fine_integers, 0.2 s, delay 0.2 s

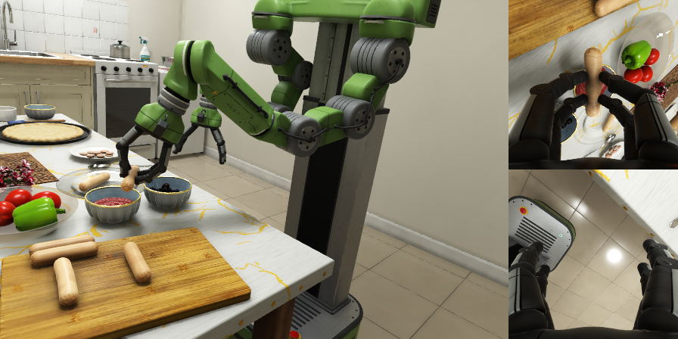R 317 -219 810, 12 -1 -99, 63 -77 9, 126, tips 18 -74 147, 18 74 147, -18 74 147, -18 -74 147. L 674 25 884, 37 -23 -90, 72 -54 44, 13, tips 18 14 147, 18 -15 146, -18 -14 147, -18 15 147. Camera 1030 689 1151, -69 -65 -31, -71 70 11
31700,-21867,81048,29053,10389,1750,12610,1842,-7382,14668,1842,7363,14674,-1842,7363,14674,-1842,-7363,14674,67376,2466,88420,24404,12288,3307,1284,1845,1418,14691,1842,-1466,14639,-1842,-1443,14658,-1842,1453,14661

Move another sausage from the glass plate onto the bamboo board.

31688,-21856,81052,29039,10384,1759,12610,1842,-7381,14669,1842,7362,14675,-1842,7362,14674,-1842,-7362,14675,69292,12330,88363,23162,14965,3915,0,1844,1168,14616,1842,-1166,14539,-1842,-1135,14582,-1842,1174,14580
